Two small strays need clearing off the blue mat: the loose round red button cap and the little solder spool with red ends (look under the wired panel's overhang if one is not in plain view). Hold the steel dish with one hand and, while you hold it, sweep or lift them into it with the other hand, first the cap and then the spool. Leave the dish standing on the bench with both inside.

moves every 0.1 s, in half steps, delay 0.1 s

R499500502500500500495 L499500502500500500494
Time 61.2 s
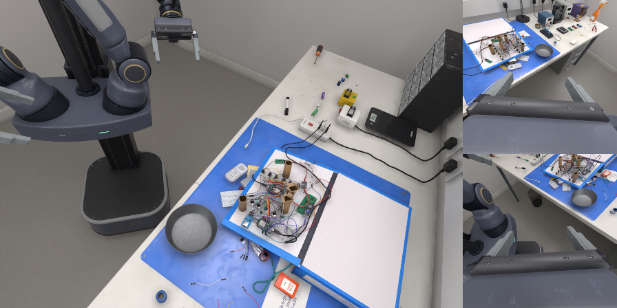C552 R397613355571564531531511406110e315551399 L473611425521553418404496473110e401552433

R514508494501506498500 L511510492
R534522482501514494486 L529528479503500499485
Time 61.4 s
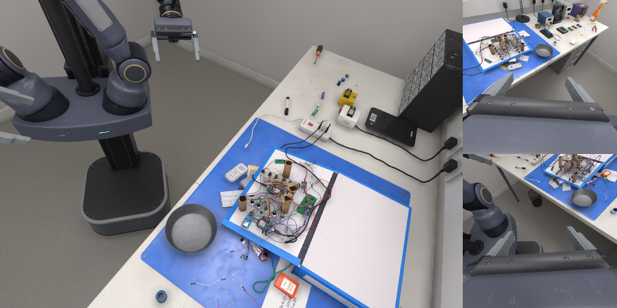C552 R397614355571563531531511406110e315551399 L473611425521553418404496473110e400552433

R559540470501522489500 L546548463503498499500
R575552460502530488477 L559562452505498498490
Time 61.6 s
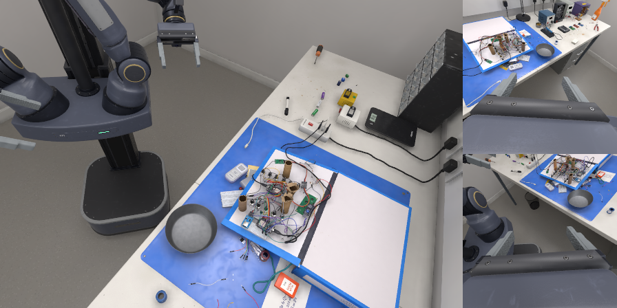C552 R402617353575561526525511404106e316551398 L477615422521554418404497473095e403551434

R581558457502536488500 L565570444505496498500
R584558456502538488491 L566572442508494497490
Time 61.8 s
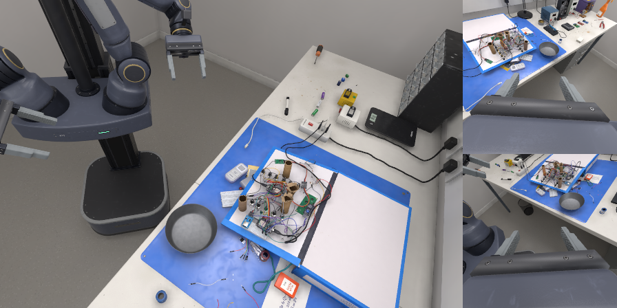C552 R410623348580557518515511402087e319552393 L483622416522555419404498472085e408549437

R581558457503538490500 L563574440510494498500
R580556456505538491491 L559574438510492498489
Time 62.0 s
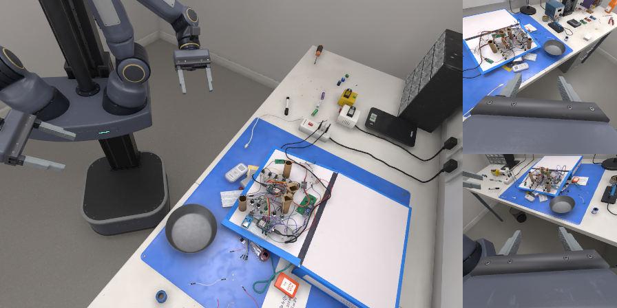C552 R419629343584554508502512401078e323554388 L490630410524557422404499470075e416547441

R579556458505540496500 L557576435513490498500
R574554458505540498491 L552576435516488499489
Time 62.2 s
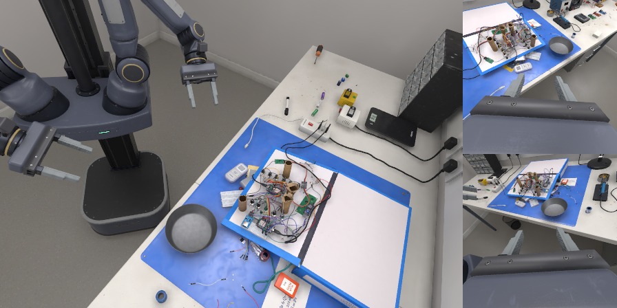C552 R427635339586552497489514402069e328557382 L497638403526560424405500468064e426545445

R567550463506538501500 L546572438518486500500
R554542470505532503500 L539560446517488502500
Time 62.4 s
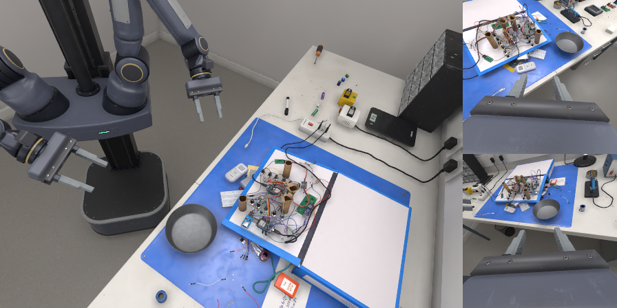C552 R435641334584552486475516405060e333560376 L502646396529565429407502464053e437546449

R547536475505528503491e544528471 L532552451516488504487
R539530477507524504500e560512493 L528544456516490504500
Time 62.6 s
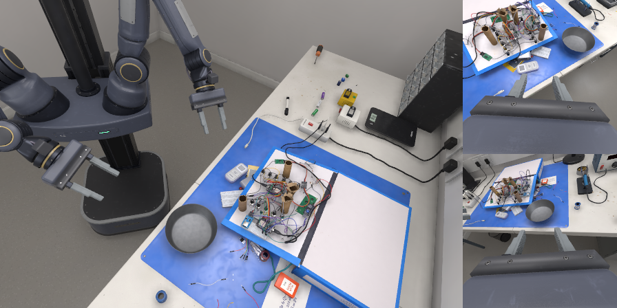C552 R441645331582553478464518408053e336564371 L506652390531569435408504461046e447547452

R533524484506518505500 L522538462515492506500
R526518484506516505500 L519532467515494506500
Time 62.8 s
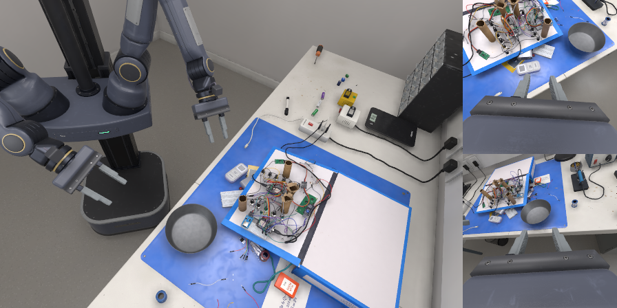C552 R445649329579555474457519412051e342566369 L509657386532573440409504458040e456550453

R524518483507516504500 L521528468513492505500e567532506
R530522482509520505492 L524530463515492506489e585546515
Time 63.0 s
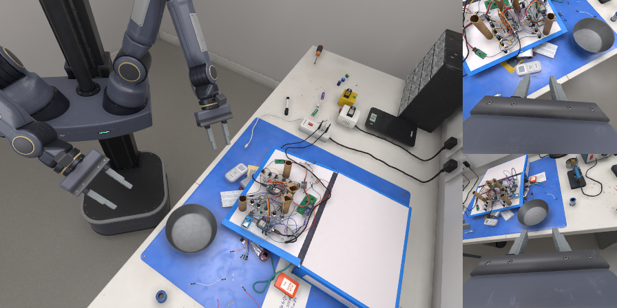C552 R448651327576558471452520415051e348566370 L511661382531577445410505456040e463552453

R541532478511524510500 L528538456522490514500
R550538474516528513494 L526548446528492524494
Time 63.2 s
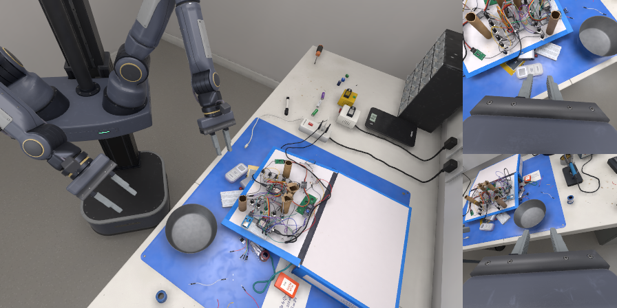C552 R451654325573560467445522419043e354567371 L514664378531581450412505453029e471556454

R549538471521528516500 L526544446529494526500
R543536473525528517500 L522536453528494528500
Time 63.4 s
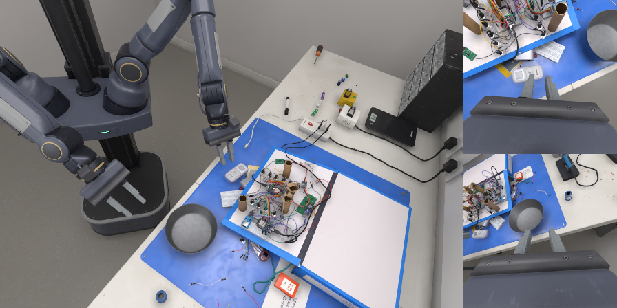C552 R457658322566566464436524427037e360571371 L518670372524588460413502451022e484565455

R539534477525524517500 L519530460525496529500
R537532481526520516500 L518524466522498532500
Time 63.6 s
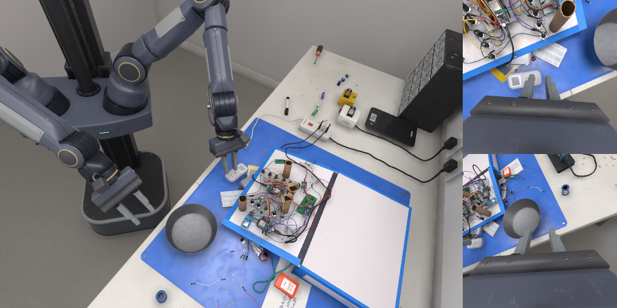C552 R462662319557574465428526436037e364578365 L520673367515594469414497449022e494575451

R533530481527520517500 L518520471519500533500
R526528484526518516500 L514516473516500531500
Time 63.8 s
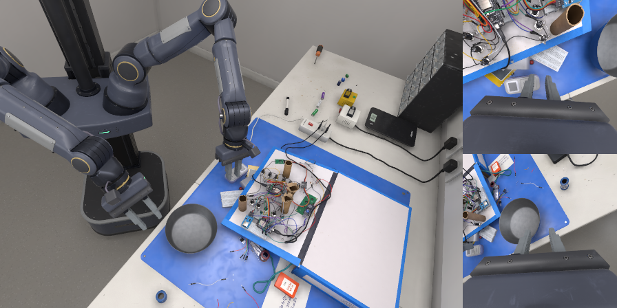C552 R466666317551580468422527444037e368585362 L522676363503597476415491449022e501583447

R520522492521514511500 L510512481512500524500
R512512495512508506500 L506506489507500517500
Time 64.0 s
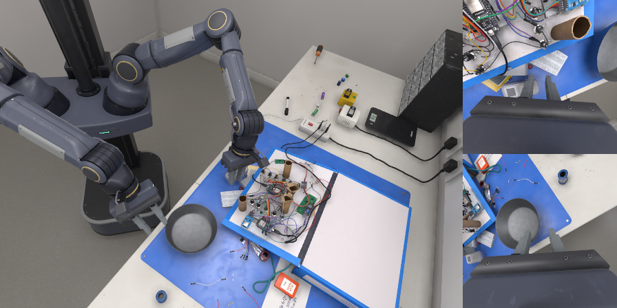C552 R469669315544586473417528452037e373593360 L524678360492598482416484448022e505591442

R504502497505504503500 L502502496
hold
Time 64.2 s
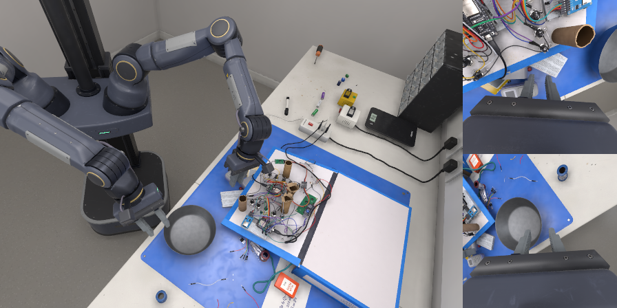C552 R470670315541588476415528455037e376597360 L524679359487598484417480448022e507595439

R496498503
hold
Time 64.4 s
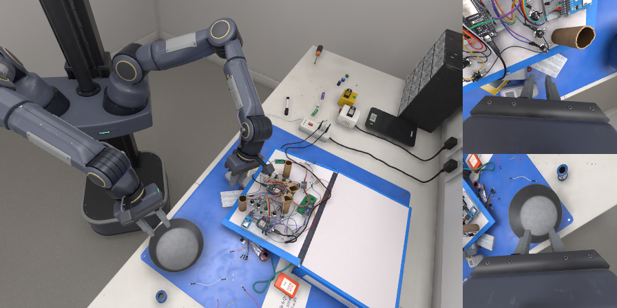C552 R470670315541588476415528455037e377597360 L524679359487598484417480448022e507596439

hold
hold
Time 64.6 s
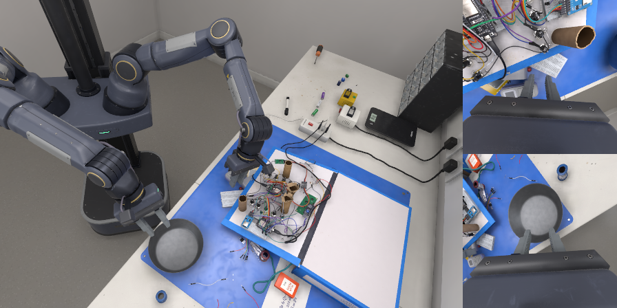C552 R470670315541588476415528455037e377597360 L524679359487598484417480448022e507595439

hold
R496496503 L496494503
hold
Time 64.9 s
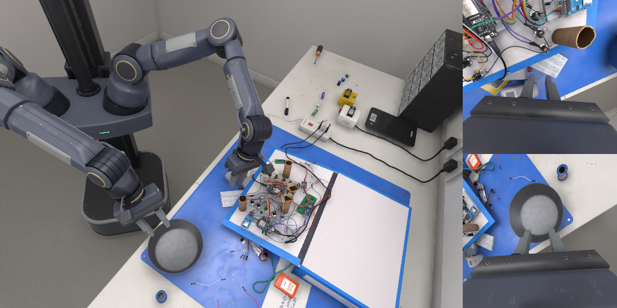C552 R470670315541588476415528455037e377597360 L524679359487598484417481448022e507595439

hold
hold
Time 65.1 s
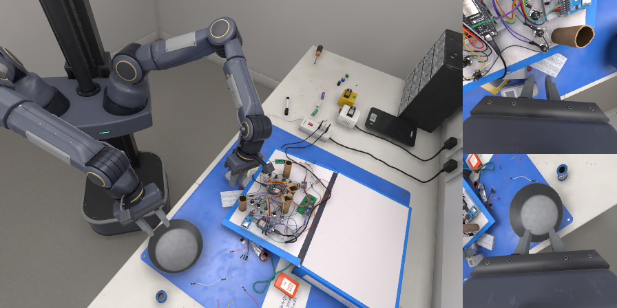C552 R470670315541588476415528455037e377597360 L524678359487598484417481448022e507595439

R484502483500504500500 L500504500507502504500
R468506463500508500500 L500508500512504506500
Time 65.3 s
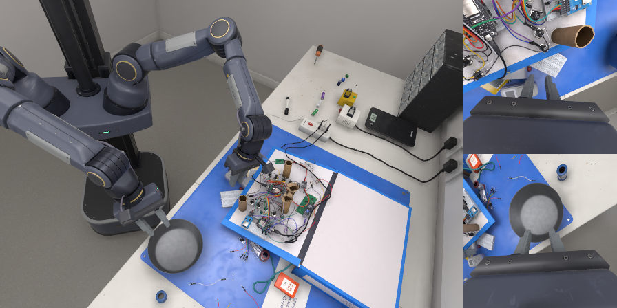C552 R470670315541588476415528455037e377597360 L524678359487598484417481448022e507595439

R458512442500512500500 L498514499517504511500
R460518438501512498494 L500514500519504512500
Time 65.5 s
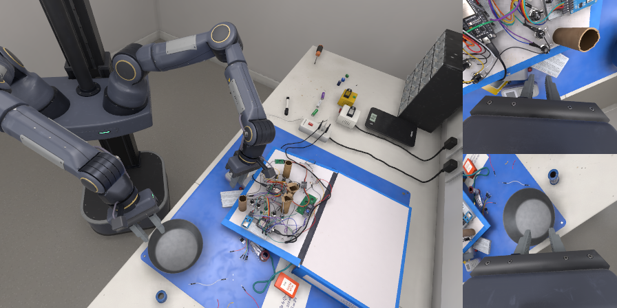C552 R466671309540588474413528458037e375598359 L525680359484598490417481448022e508597436

R480532451 L502514501517504511500
R505544473500502500491 L500510500514504507500
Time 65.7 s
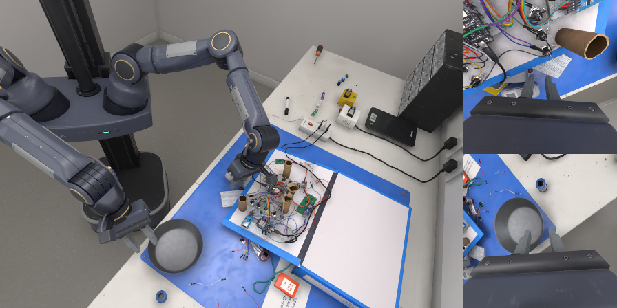C552 R462674303540588473412528462037e373600357 L525682359479598497417480448022e508601432

R516544486 L499510502
R516536490498500499465 L497510501
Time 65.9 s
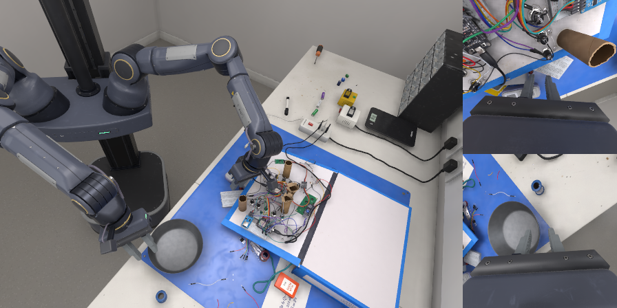C552 R464679300539588473412528462028e375605356 L525683359477597501417481448022e508604428

R507518495 L496508503
L496506503
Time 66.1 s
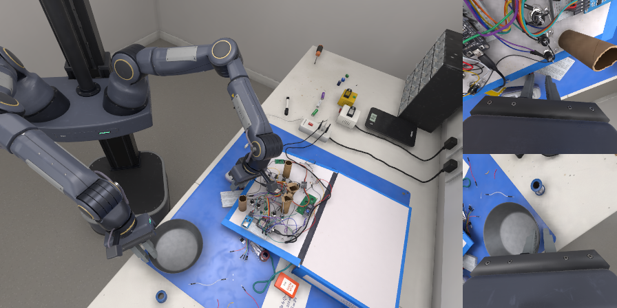C552 R466682299540588473412528462007e378610356 L525684359477597502417481448022e508605427

L499506502
R496502500 L497506501
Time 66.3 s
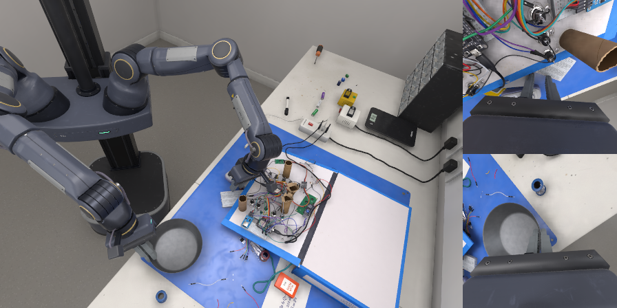C552 R466682299540587473412528462004e378611356 L525685359477597502417481448022e509605427

hold
hold
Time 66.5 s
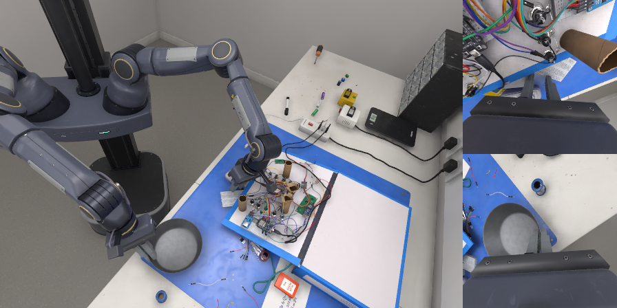C552 R466682299540587473412529462004e378611356 L525685359477597502417481448022e509605427

L490502502
L481504501
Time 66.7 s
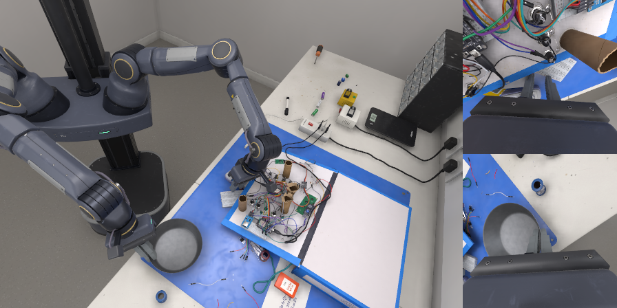C552 R466682299540587473412529462004e378611356 L525685359477597502417481448022e509605427

L474504502
L470504502
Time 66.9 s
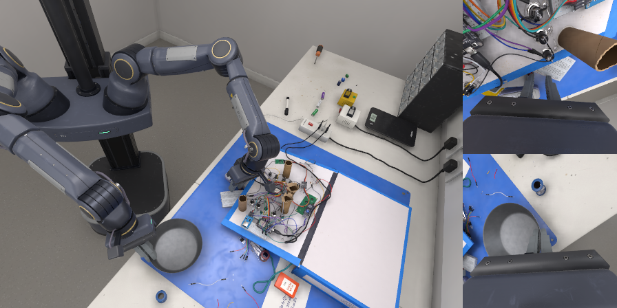C552 R466682299540588473412528462004e378611356 L524685359478597501417482448023e509604427

L469504504
L469504504
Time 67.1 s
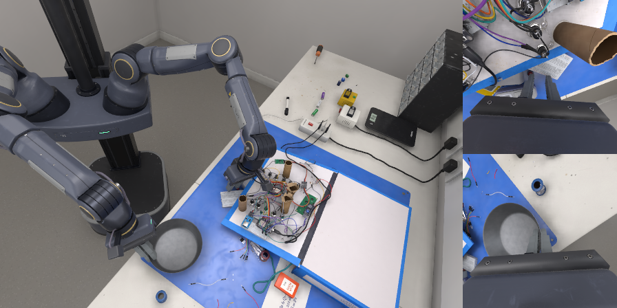C552 R466682299540588473412528462004e378611356 L521685359478598501416482448023e508603428

L469504504
L471502503
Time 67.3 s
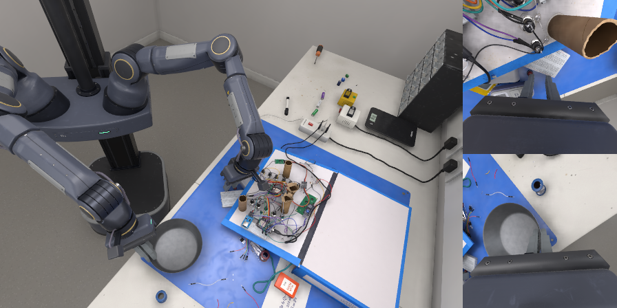C552 R466682299540587473412529462004e378611356 L519685359478598501416482448023e508602428

L483492502496502500500
L497480501489504494500
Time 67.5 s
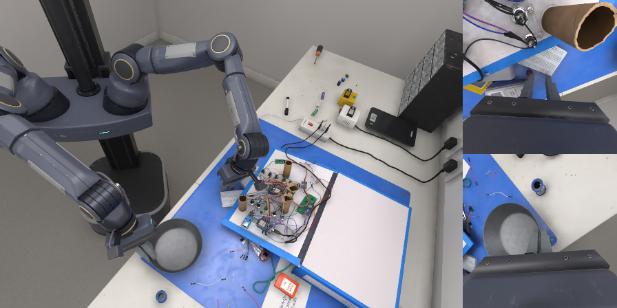C552 R466682299540587473412529462004e378611356 L517685359478597501416482448023e508602429

L508480502481508488500
L511488501475514483500
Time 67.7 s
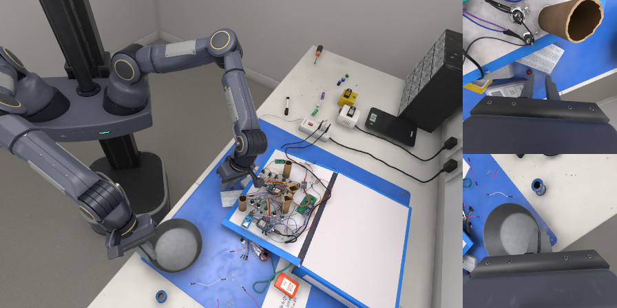C552 R466682299540587473412529462004e378611356 L517683359480598497415482451022e508600431

L511494501472516481500
L509496500472514481500
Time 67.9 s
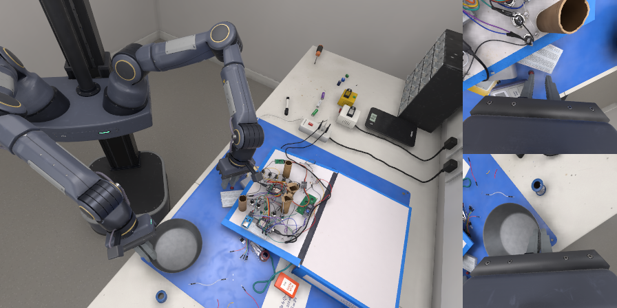C552 R466682299540587473412528462004e378611356 L518683359487598489411483458022e507597435

L506498501472514481500
L506498501472514481500
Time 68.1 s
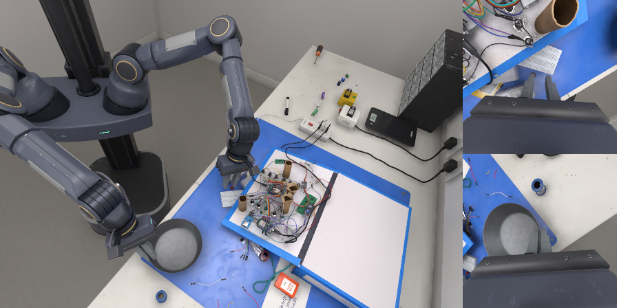C552 R466682299540587473412528462004e378611356 L519682359493598479408485464022e507595440

L509498500470514480500
L509496500470516480500
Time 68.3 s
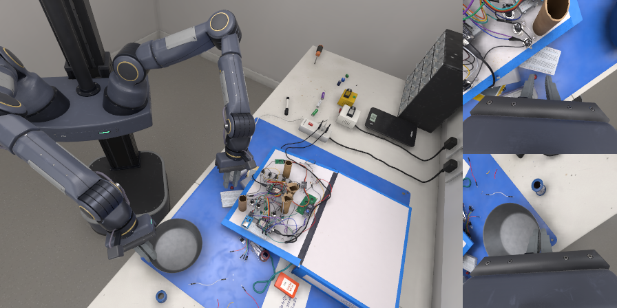C552 R466682299540587473412528462004e378611356 L520682359498595469405489470022e506593445

L506496501472514481500
L504496500474512482500
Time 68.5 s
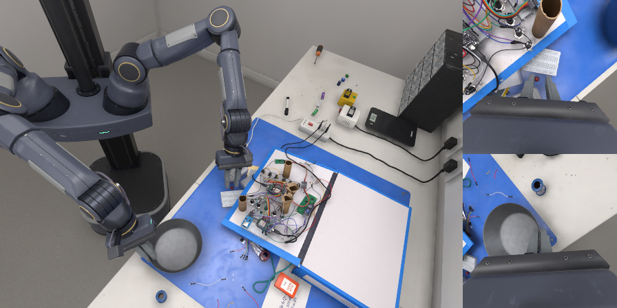C552 R466682299540587473412528462004e378611356 L521682359503591459403493477022e506592450

L504496500479512484500
L502496501485508490500
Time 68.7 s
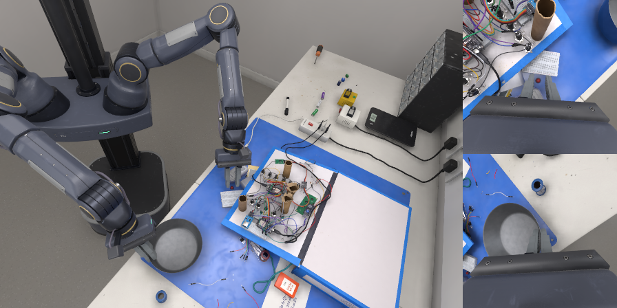C552 R466682299540587473412528462004e378611356 L522682359507587451402497481022e505591453

L499498502491504495500
L499498502
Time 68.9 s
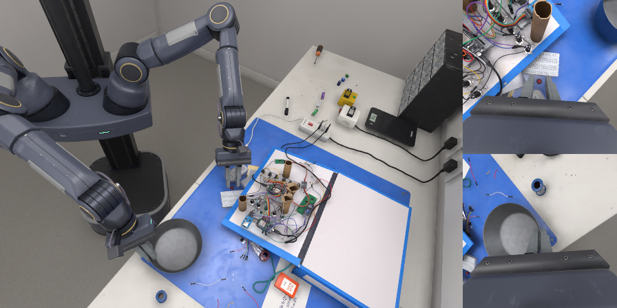C552 R466682299540587473412528462004e378611356 L522682359508584447401500484022e505592456

hold
hold
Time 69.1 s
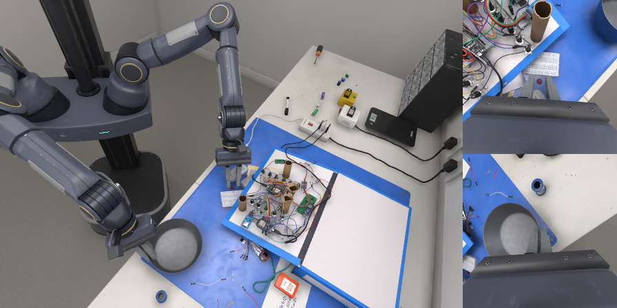C552 R466682299540587473412528462004e378611356 L523682359508584446401500484022e505592456

L498508499
L496516498
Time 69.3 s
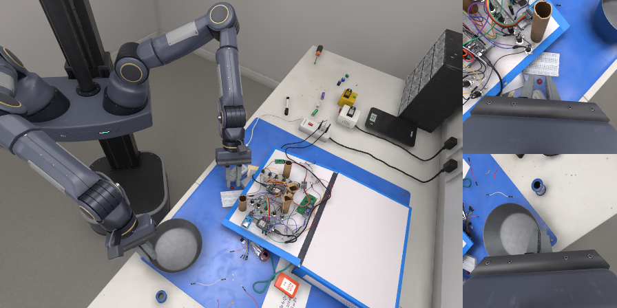C552 R466682299540587473412528462004e378611356 L523682359508584446401500484022e505592457

L496518498
L497516501500500500478
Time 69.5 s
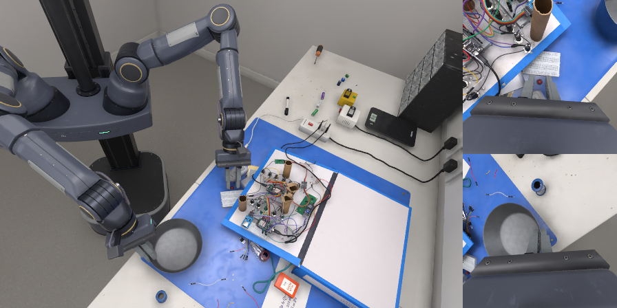C552 R466682299540587473412528462004e378611356 L522684358508584446401500484022e506593456

L499510502
L499504502
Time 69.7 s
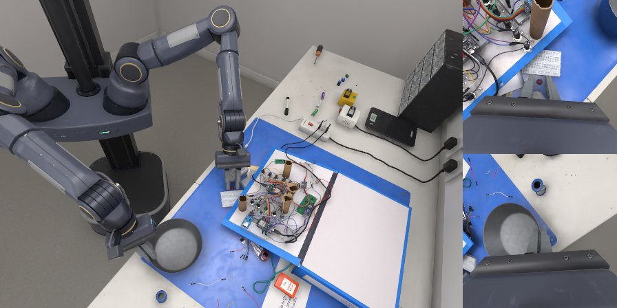C552 R466682299540587473412529462004e378611356 L522686359508584446401500484020e506594455

hold
hold
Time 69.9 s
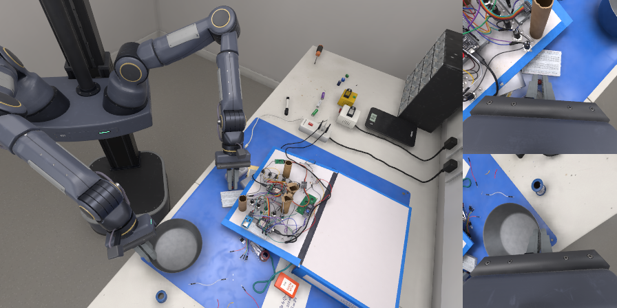C552 R466682299540587473412529462004e378611356 L522686359508584446401500484008e506594455

hold
hold
L491478491
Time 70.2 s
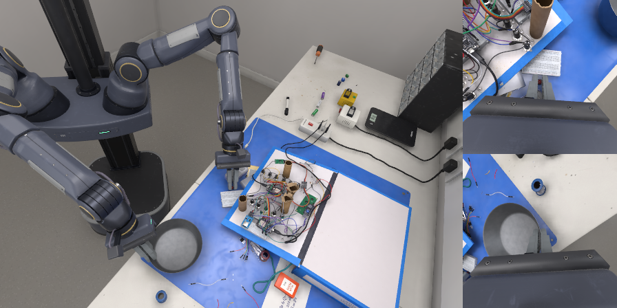C552 R466682299540587473412529462004e378611356 L522686359508584446401500484008e506594455

L480452478500502500500
L459436458501512498500
